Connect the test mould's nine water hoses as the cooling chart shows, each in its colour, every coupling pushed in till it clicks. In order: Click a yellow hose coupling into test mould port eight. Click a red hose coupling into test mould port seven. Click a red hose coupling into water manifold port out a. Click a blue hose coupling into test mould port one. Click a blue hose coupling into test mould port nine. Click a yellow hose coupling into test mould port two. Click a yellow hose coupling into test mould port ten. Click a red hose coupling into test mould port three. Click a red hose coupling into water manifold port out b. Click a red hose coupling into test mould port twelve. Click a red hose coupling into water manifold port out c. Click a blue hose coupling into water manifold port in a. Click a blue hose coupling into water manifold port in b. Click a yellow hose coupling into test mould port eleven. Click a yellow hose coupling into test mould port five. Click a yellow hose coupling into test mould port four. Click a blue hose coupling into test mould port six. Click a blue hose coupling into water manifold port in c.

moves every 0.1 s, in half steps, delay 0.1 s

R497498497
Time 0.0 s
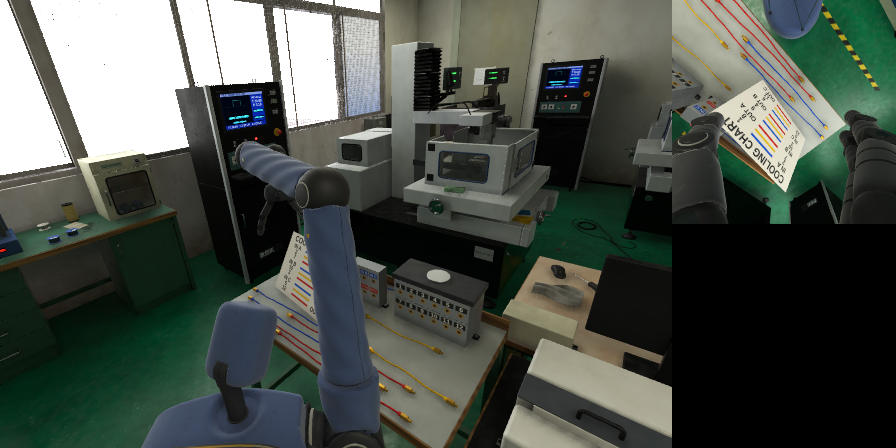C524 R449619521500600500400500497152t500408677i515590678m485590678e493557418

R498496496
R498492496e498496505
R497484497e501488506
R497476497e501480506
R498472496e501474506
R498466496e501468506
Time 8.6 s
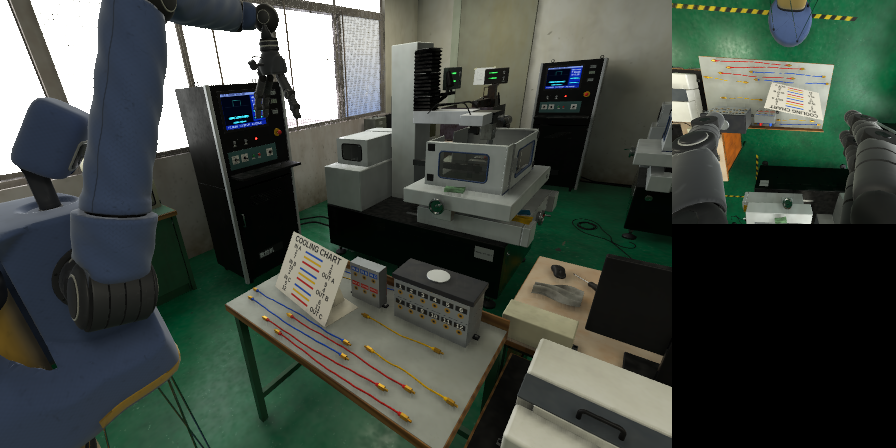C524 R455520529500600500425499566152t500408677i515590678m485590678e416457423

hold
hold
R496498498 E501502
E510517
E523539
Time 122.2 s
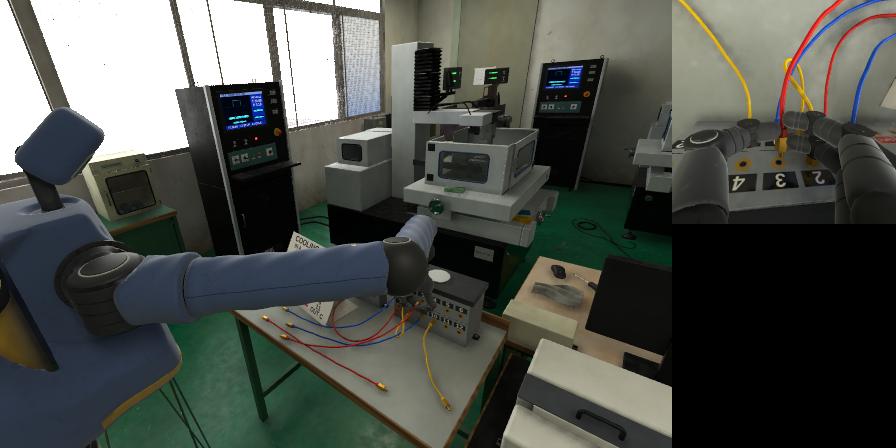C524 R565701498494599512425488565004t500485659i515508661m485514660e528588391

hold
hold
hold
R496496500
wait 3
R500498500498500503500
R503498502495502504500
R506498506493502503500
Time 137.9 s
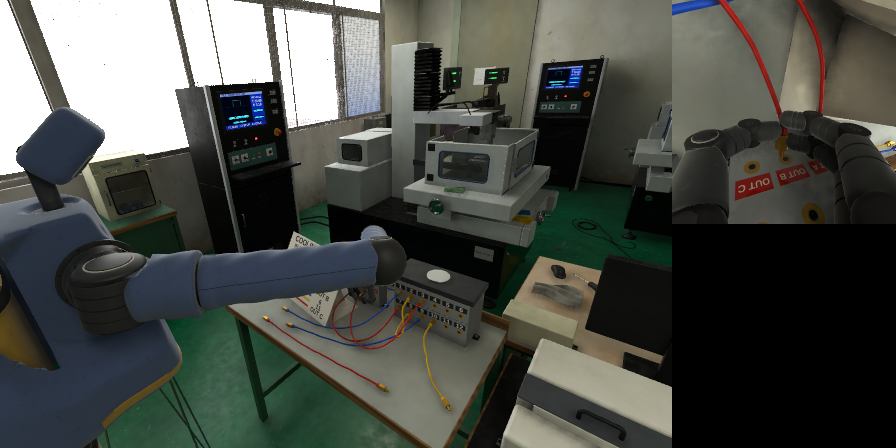C524 R513719543477594526430465562001t500486659i515504661m485514661e523601418

R492500505t500512493i500490494m500488494
Rt500509495i500493495m500491495
Rt500508496i500494496m500492496
R496498500
Ri500493496
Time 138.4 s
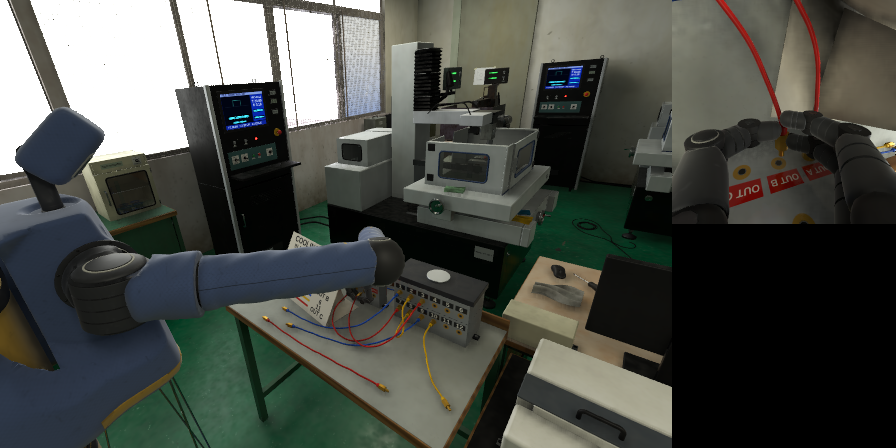C524 R512720545477594527429465562001t500485659i515504661m485513661e522602419

hold
hold
R500498500499500502500
R503498502495500504500
R507498504492500505500
R507496509492500505500
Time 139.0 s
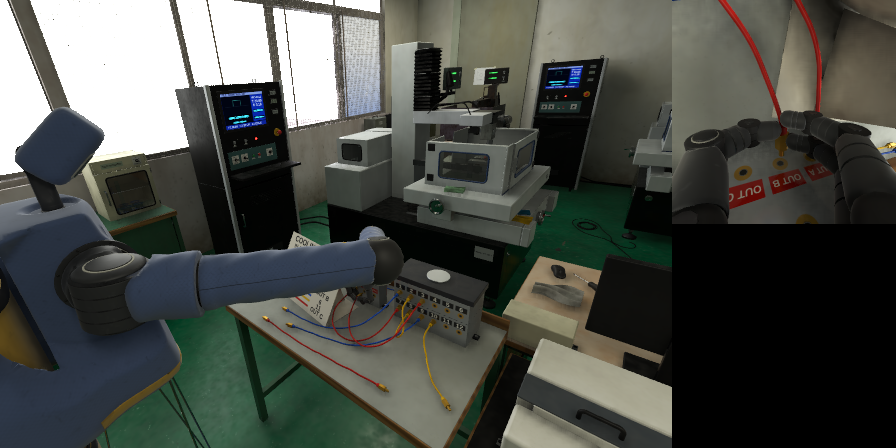C524 R512721545475594525430465562001t500485660i515504661m485513661e522602421

R506496506492500505500
R503494507
R503494507
R504496505
R501496505
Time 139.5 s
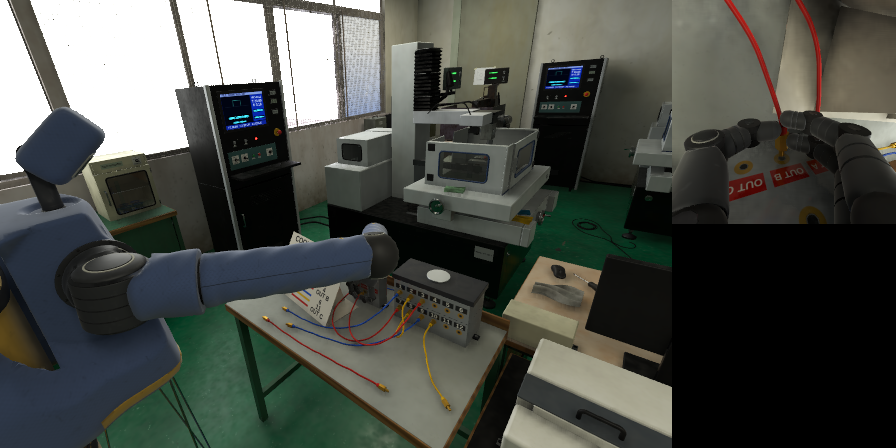C524 R514720547473594521431466564001t500485660i515504661m485513661e520601427

R503496507
R504496509501500498500
R504498509504502498500
R504498509506502494500t500509494i500492495m500491495
R507498509507504492500t500511493i500491494m500489494
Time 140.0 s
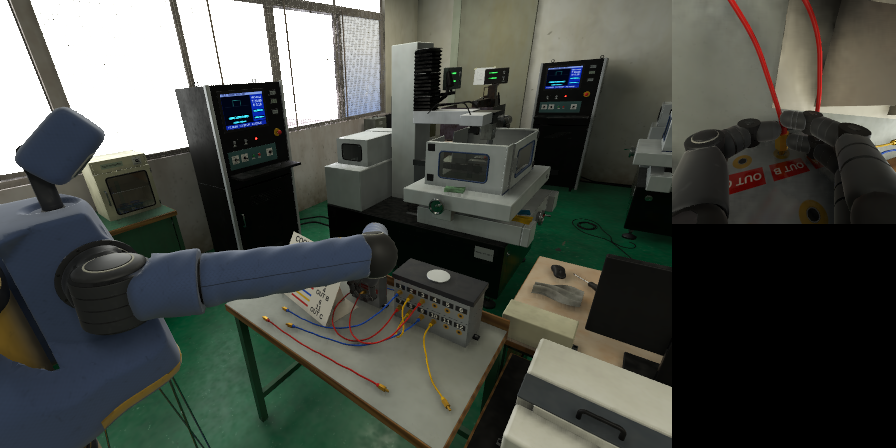C524 R515721549474594522431466564001t500485660i515504661m485514662e519601428

R507498511509504493500t500513492i500490493m500488493
R507498511t500514491i500488492m500486492
R511496513504502498500t500516490m500485492
R513496517i500488492
R516494519i500488492
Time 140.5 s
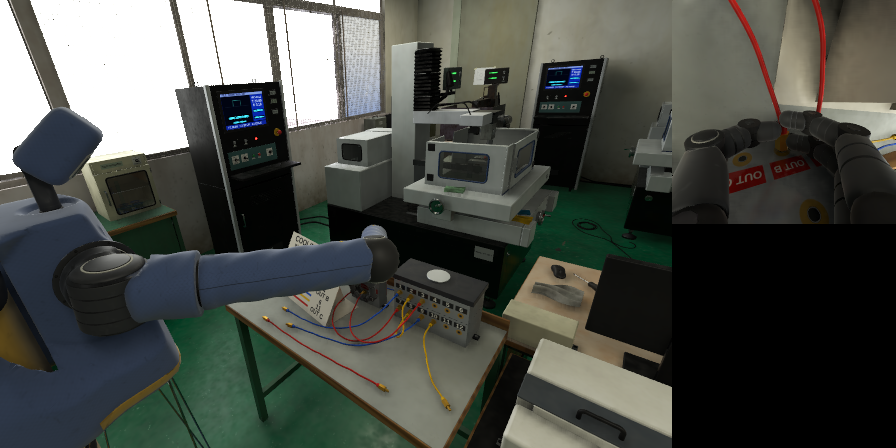C524 R516721550478594527431465564001t500485659i515504661m485514661e520603425

R499498502500500500500
R498496499
hold
hold
hold
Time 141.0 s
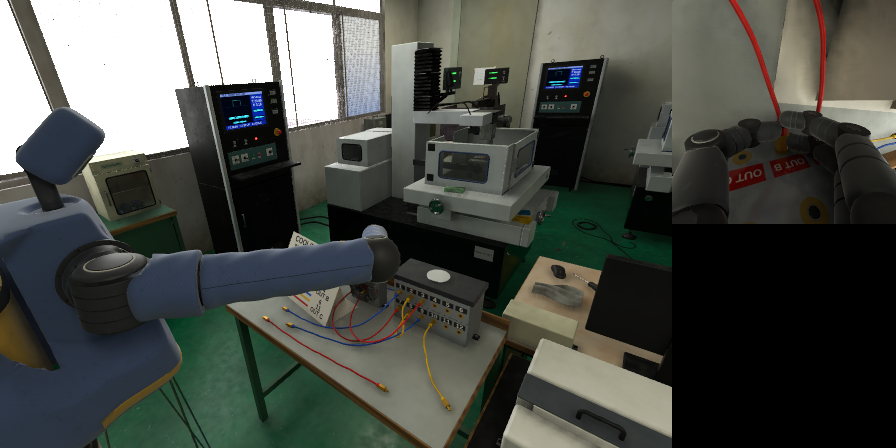C524 R517721550478594527431465564001t500486659i515504661m485514661e520603425

R496498500
R496496500501500498500
R499496502
R502496504
R503496507
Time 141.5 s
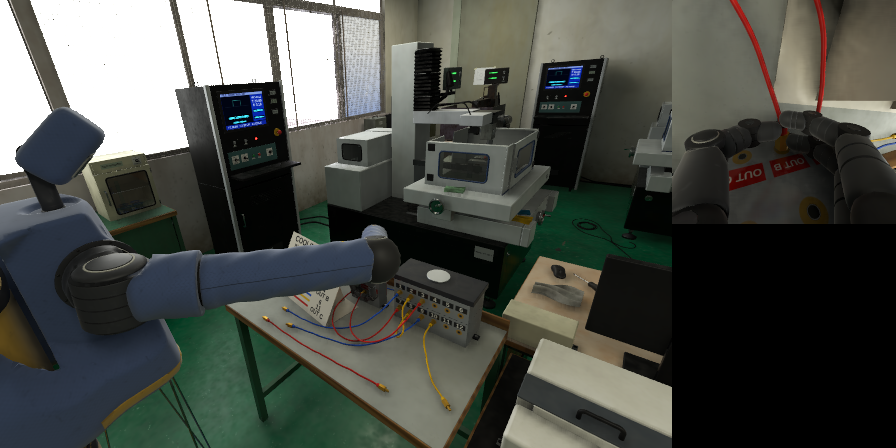C524 R517721550478594527431466563001t500486659i515504661m485513662e521603424

R507496509
R509496512
R511496513
R512496514
R515496518
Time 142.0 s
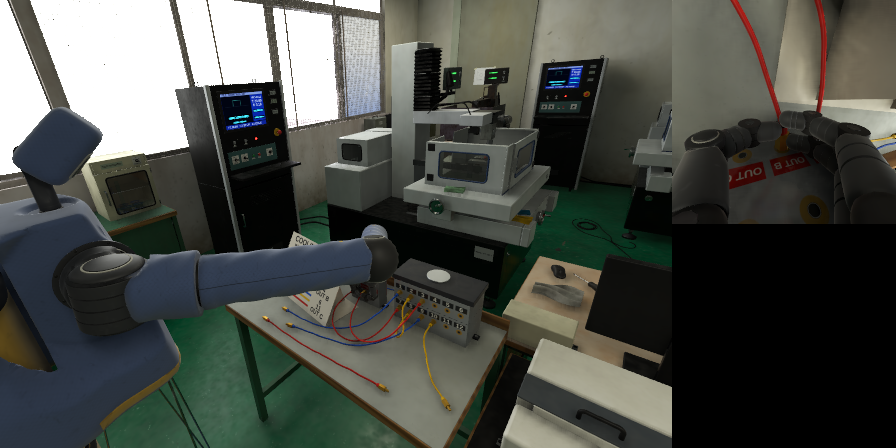C524 R517721550478594527431466563001t500486659i515504661m485514662e520603426

R517496522
R499498502500500500500
hold
R499498502500500500500
hold
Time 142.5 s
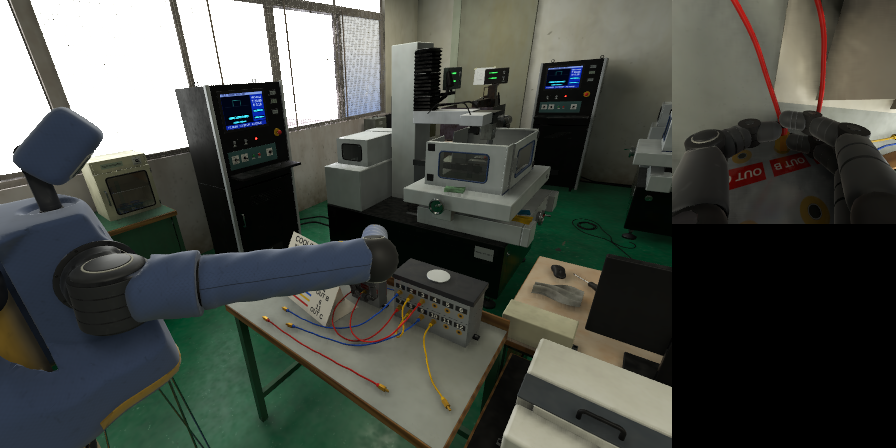C524 R517721550477594526431466563000t500486659i515504661m485513661e520603426

hold
hold
R497496501501502498500
R495496497
hold
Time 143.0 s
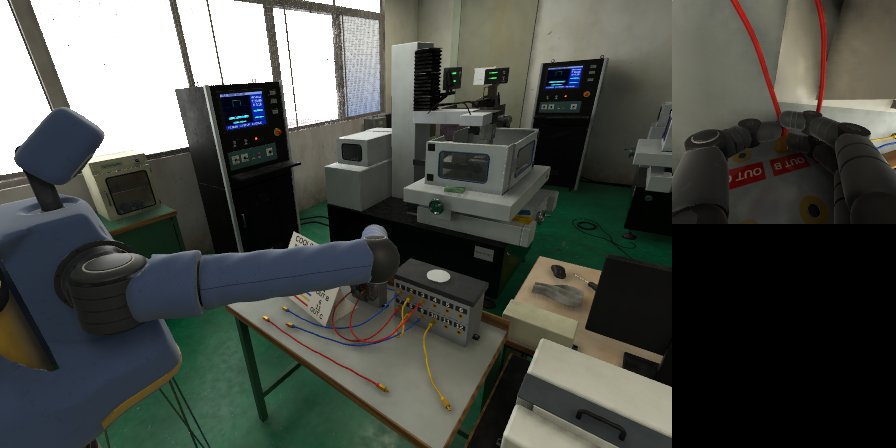C524 R517721550478594527431466564000t500486659i515504661m485514662e520603425

R495496497
hold
hold
R497496498
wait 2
R497496498
Rt500514491i500489493m500486492
Rt500506495i500499496m500494495
Rt500496498i500513499m500504497
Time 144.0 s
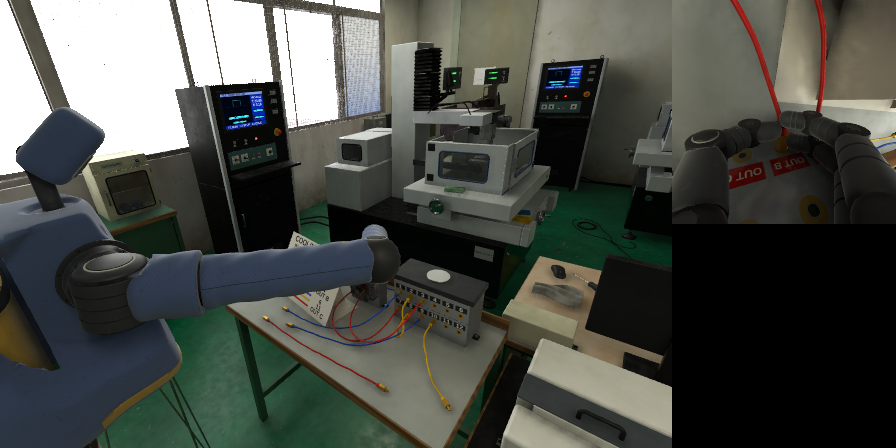C524 R517721550478594527431466564001t500486659i515504661m485514662e520603424

Rt500490500i500517499m500509498
Rt500489502i500518500m500510499
Rt500492501i500511501m500507501
Rt500498500i500504501
Rt500500499m500500501
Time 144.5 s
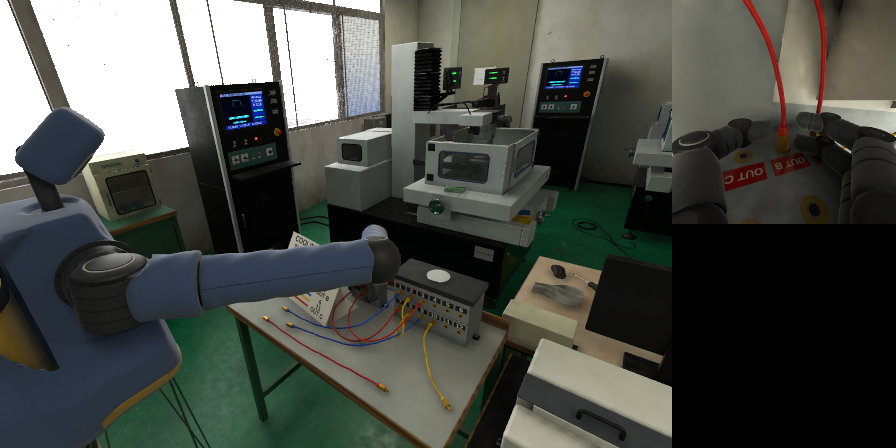C524 R517721550478594527431466564026t500475659i515523660m485523660e521603424

R495496497m500499500
R489490487
R486478477
R491460472
R500444461
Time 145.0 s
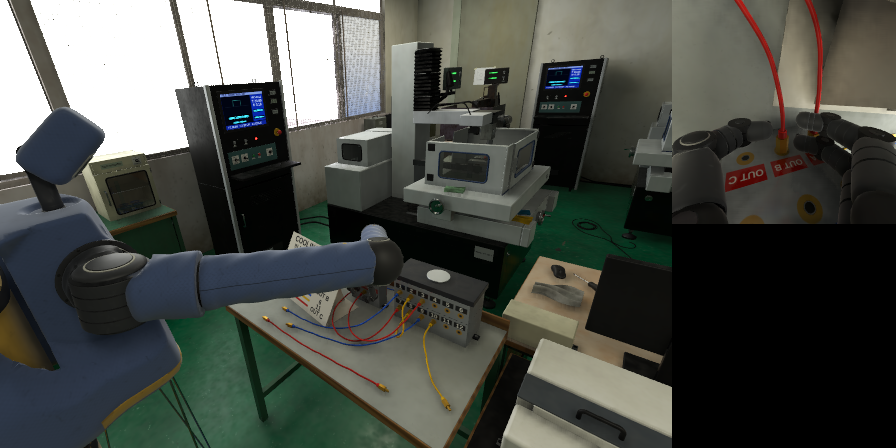C524 R515718547479594527431466564025t500475659i515523660m485523660e522602421

R507436441499502502500
R513438419497508501500
R515452402495522497500e518474404
R512472391492536498500e516484400
R510486387490546497500e511494404
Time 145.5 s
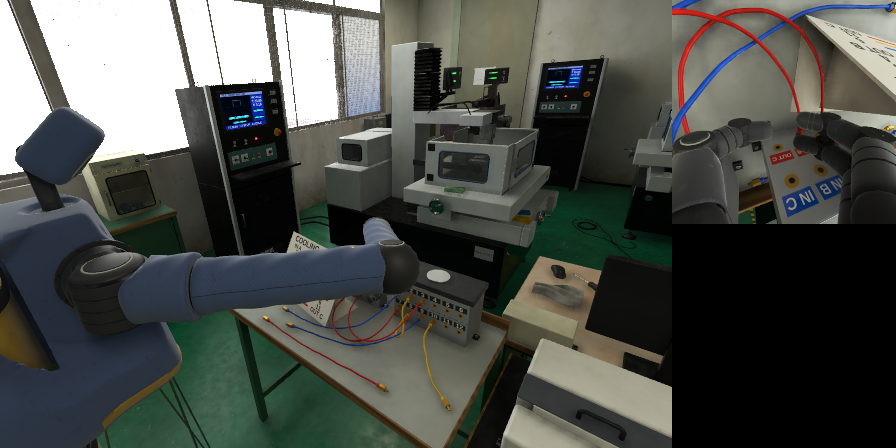C524 R519705527484595528438468572025t500475659i515523660m485523660e527595401

R507498387488552497500e506500413
R501508389486556496500
R500518391485560498500
R500520391484564500500
R500522391483566501500
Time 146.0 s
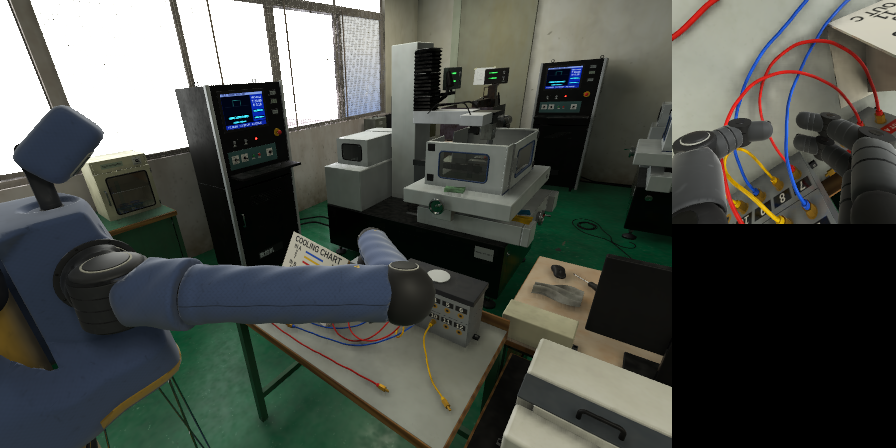C524 R521706498499598522481478596025t500475659i515523660m485523660e528594377

R500522391482564503500e497502451
R502520392484562504500
R500520391484560507500
R501522389486556508500
R502524392487550506500
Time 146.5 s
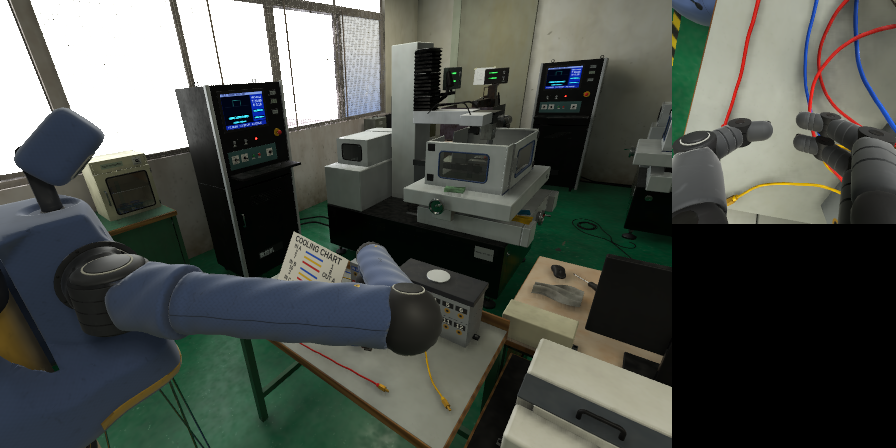C524 R522713468503600508538492592025t500475659i515523660m485523660e527596361

R502526396490542505500
R499534404492530505500e484508437
R500538423495520504500e485508447
R499536455e491510472
R498528480
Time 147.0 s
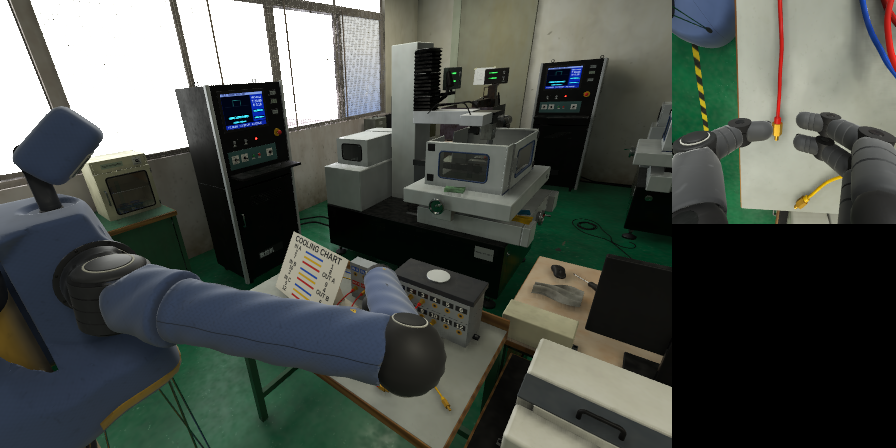C524 R523722444500600501563499577025t500475659i515523660m485523660e523598344

R500512496
hold
R497496501
R496496500
hold
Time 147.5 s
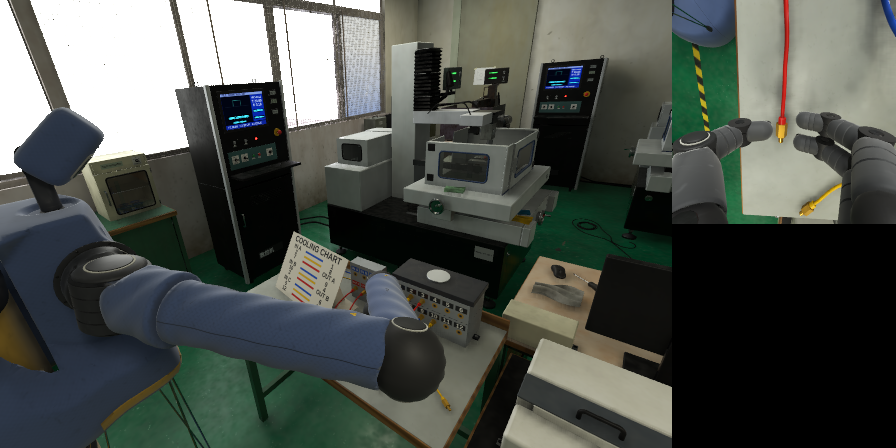C524 R523725443500600500563500577025t500475659i515523660m485523660e523599342

hold
hold
hold
R497496501
R496496502
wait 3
R498508499
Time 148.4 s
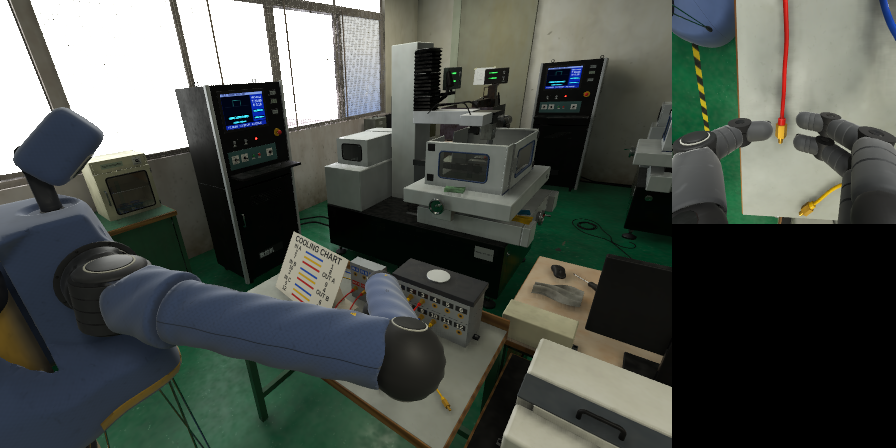C524 R523725443500600500563500577025t500475659i515523660m485523660e523599343

R498520496
R498530496
R497532498
R496528500
R496518500
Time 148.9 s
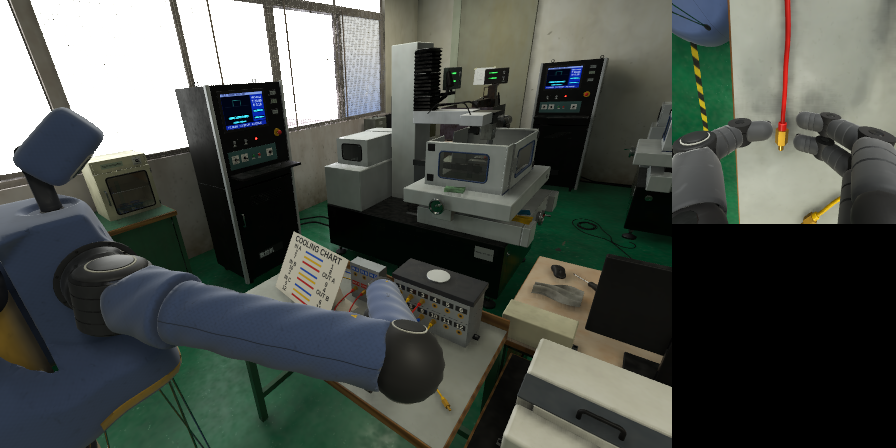C524 R523731442500600500563500577025t500475659i515523660m485523660e523602344

hold
R498500499
hold
hold
Rt500504500i500495500m500495500
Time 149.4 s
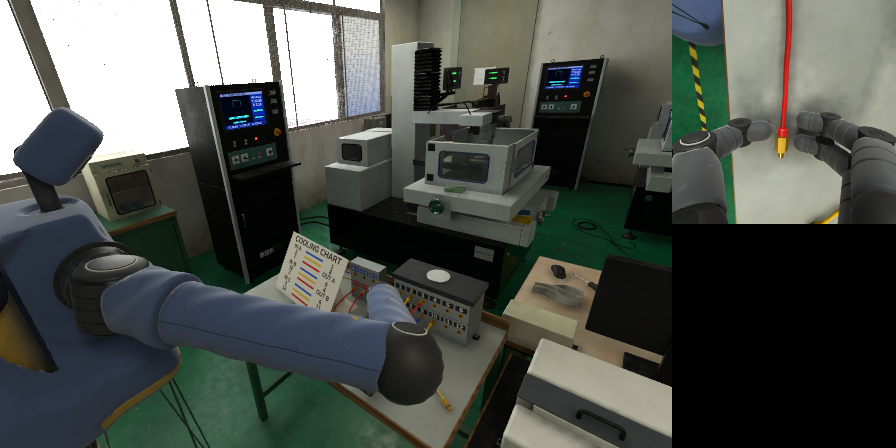C524 R523734442500600500563500577025t500475659i515523660m485523660e523603344

Rt500505500
Ri500494500m500495500
R496496500t500504500i500494500m500495500
R496496500500502500500i500494500m500495500
Rt500503500i500494500m500495500
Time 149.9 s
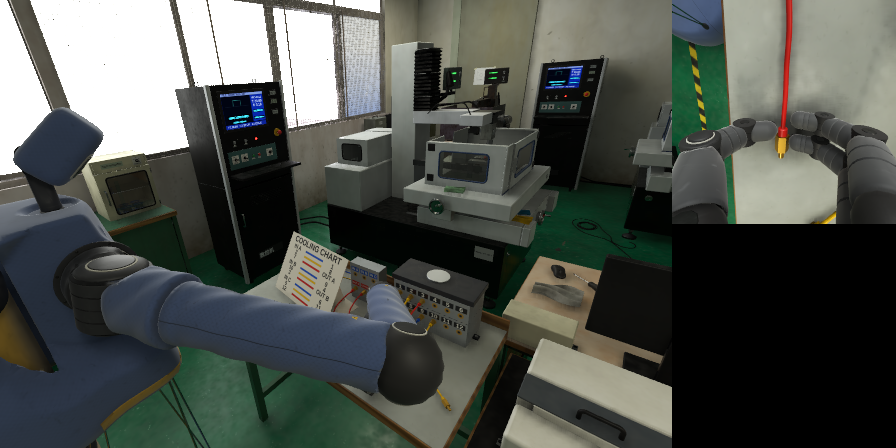C524 R523734442500600500563500577013t500481659i515516661m485516660e523603344

Rt500504500i500494500m500495500
Rt500504500i500494500m500498500
Rt500500499i500499499m500499499
Rt500503498i500497498m500495498
R497496501
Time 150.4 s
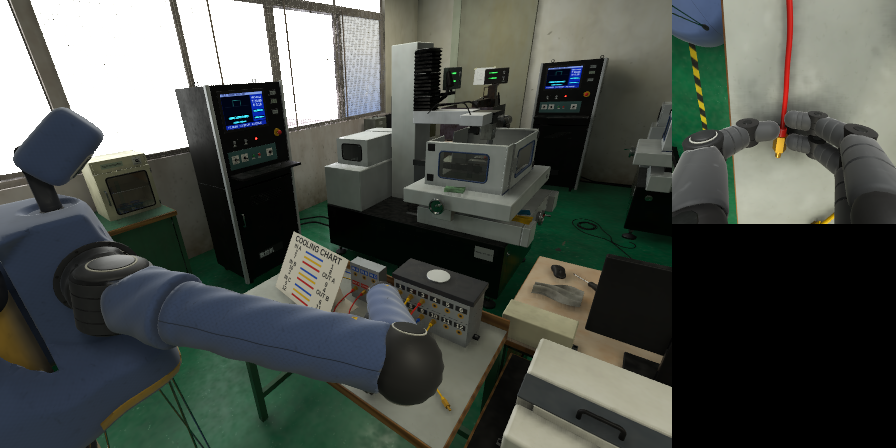C524 R523734442500600500564500577006t500483659i515510660m485513661e523603344

R497486501
R497472501t500504498
R498452499500496500500i500497499m500496498
R502434501500490500500t500505498e499474490
R516414505498474499500m500495497e501464491
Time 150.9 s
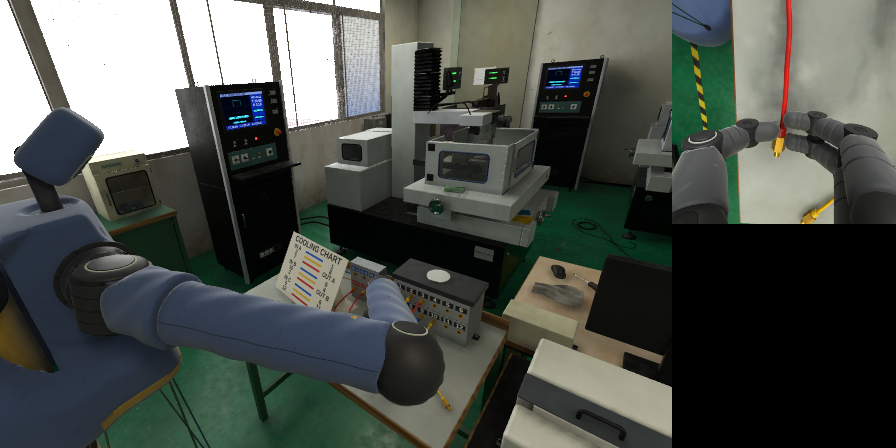C524 R523727442500600501562500578004t500483659i515509660m485512660e522601343

R532406512499458497500t500506497i500496498e503460499
R559424522498444499500t500507496m500494497
R580448530497436498500i500495497m500493497
R590472533498434496500t500508496
R591488531499432497500i500494497
